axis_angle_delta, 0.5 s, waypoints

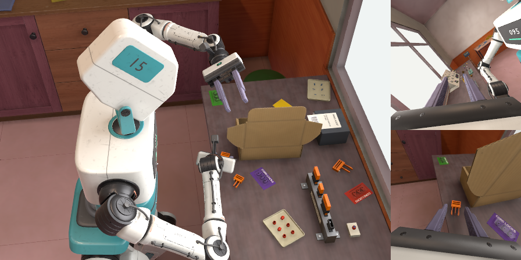R 369 203 797, 22 67 -71, 95 -32 0, 52. L 393 130 1168, 21 -97 -8, -85 -15 -50, 50. Base. Camera 258 -986 2339, 1 65 -76, 100 -2 -1

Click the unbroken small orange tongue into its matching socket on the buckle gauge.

right position: 0.2 0.5 -1.8; rotation: 0.78 -0.62 -0.04 0.1
base: 0.0 0.0 0.0
